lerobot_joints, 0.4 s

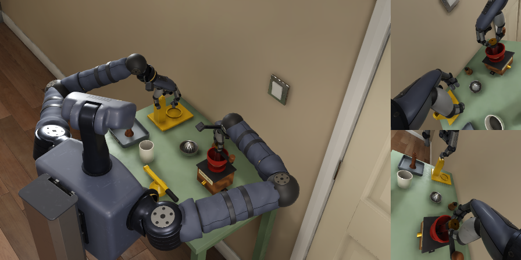R joints 101 38 -101 103 82 -51 27, 558 -60 204, 0 0 -100, 73 68 0, 21, tips 15 28 124, 23 64 125, 6 64 125, -10 41 57, -21 41 52. L joints 72 50 -52 108 73 -81 20, 550 185 257, 0 0 -100, -85 53 0, 40, tips 14 -19 124, 23 -74 125, 6 -74 125, -10 -41 66, -21 -40 59. Torso joints 676. Base. Camera -521 -722 1449, 59 42 -68, 62 -78 5
{"right_j1.pos": 101.3, "right_j2.pos": 37.6, "right_j3.pos": -100.6, "right_j4.pos": 102.8, "right_j5.pos": 81.9, "right_j6.pos": -50.6, "right_j7.pos": 27.3, "right_grip.pos": 22, "right_thumb_x.pos": 15.4, "right_thumb_y.pos": 28.3, "right_thumb_z.pos": 124.3, "right_index_x.pos": 23.3, "right_index_y.pos": 64.0, "right_index_z.pos": 124.7, "right_middle_x.pos": 5.9, "right_middle_y.pos": 64.2, "right_middle_z.pos": 125.0, "right_ring_x.pos": -9.6, "right_ring_y.pos": 40.8, "right_ring_z.pos": 57.1, "right_little_x.pos": -21.2, "right_little_y.pos": 40.5, "right_little_z.pos": 52.1, "left_j1.pos": 72.0, "left_j2.pos": 49.9, "left_j3.pos": -52.3, "left_j4.pos": 108.5, "left_j5.pos": 72.6, "left_j6.pos": -81.1, "left_j7.pos": 20.1, "left_grip.pos": 42, "left_thumb_x.pos": 14.5, "left_thumb_y.pos": -18.9, "left_thumb_z.pos": 124.3, "left_index_x.pos": 23.3, "left_index_y.pos": -74.1, "left_index_z.pos": 125.3, "left_middle_x.pos": 6.2, "left_middle_y.pos": -74.3, "left_middle_z.pos": 125.1, "left_ring_x.pos": -10.2, "left_ring_y.pos": -40.7, "left_ring_z.pos": 66.1, "left_little_x.pos": -21.2, "left_little_y.pos": -39.5, "left_little_z.pos": 59.2, "t1.pos": 675.6, "forward.pos": 0.0, "left.pos": 0.0, "turn_left.pos": 0.0}

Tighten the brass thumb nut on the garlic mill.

{"right_j1.pos": 105.0, "right_j2.pos": 29.3, "right_j3.pos": -104.1, "right_j4.pos": 107.1, "right_j5.pos": 63.6, "right_j6.pos": -72.1, "right_j7.pos": 82.8, "right_grip.pos": 6, "right_thumb_x.pos": 18.0, "right_thumb_y.pos": 51.8, "right_thumb_z.pos": 116.3, "right_index_x.pos": 22.5, "right_index_y.pos": 54.4, "right_index_z.pos": 121.9, "right_middle_x.pos": 5.5, "right_middle_y.pos": 51.4, "right_middle_z.pos": 119.9, "right_ring_x.pos": -10.2, "right_ring_y.pos": 43.3, "right_ring_z.pos": 55.7, "right_little_x.pos": -21.3, "right_little_y.pos": 41.5, "right_little_z.pos": 51.4, "left_j1.pos": 71.9, "left_j2.pos": 49.9, "left_j3.pos": -52.3, "left_j4.pos": 108.5, "left_j5.pos": 72.6, "left_j6.pos": -81.0, "left_j7.pos": 20.0, "left_grip.pos": 42, "left_thumb_x.pos": 14.6, "left_thumb_y.pos": -18.4, "left_thumb_z.pos": 124.4, "left_index_x.pos": 23.1, "left_index_y.pos": -74.0, "left_index_z.pos": 125.3, "left_middle_x.pos": 6.2, "left_middle_y.pos": -74.3, "left_middle_z.pos": 125.1, "left_ring_x.pos": -10.3, "left_ring_y.pos": -40.6, "left_ring_z.pos": 66.2, "left_little_x.pos": -20.8, "left_little_y.pos": -39.5, "left_little_z.pos": 59.2, "t1.pos": 676.2, "forward.pos": -0.1, "left.pos": 0.0, "turn_left.pos": 0.0}
